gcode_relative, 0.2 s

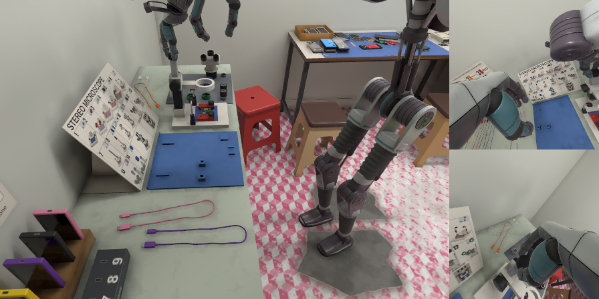R 747 -323 1092, 1 2 -100, 6 -100 -2, 26, tips 18 33 153, 34 78 154, 9 81 155. L 659 -29 1247, 0 0 -100, -100 -1 0, 47, tips 21 -24 153, 34 -92 155, 9 -92 154. Base. Camera 881 694 1478, -24 -72 -65, -95 32 -1

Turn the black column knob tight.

T1 G91 G1 X-0.1 Y0.0 Z-0.7 A-0.1 B0.2 C-23.7 S8.3
T1 M100 (thumb) 1.4 0.1 -0.2
